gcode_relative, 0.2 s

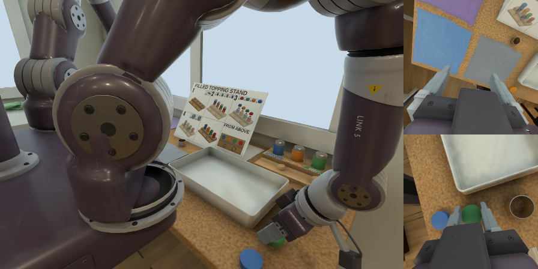R 322 -284 29, 6 49 -87, 99 -14 -1, 45. L 362 432 246, 8 2 -100, 18 -98 0, 94. Base. Camera -31 -401 393, 67 65 -37, 70 -71 2

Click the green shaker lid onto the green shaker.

T1 G91 G1 X1.3 Y0.1 Z32.3 A0.1 B0.0 C-0.3 S34.8
